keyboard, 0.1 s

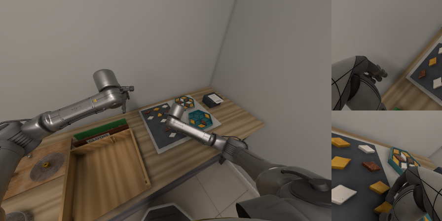R 74 628 548, 0 100 0, 26 0 96, 12, tips 16 30 122, 18 69 124, 7 47 79, -11 43 71. L -230 418 491, 0 100 0, 18 0 -98, 104, tips 9 10 133, 25 -112 135, 6 -113 135, -11 -113 131. Camera 657, 0 69 72, 100 0 0

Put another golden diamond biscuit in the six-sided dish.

R> d2 r6 x12 index 0 -1 0
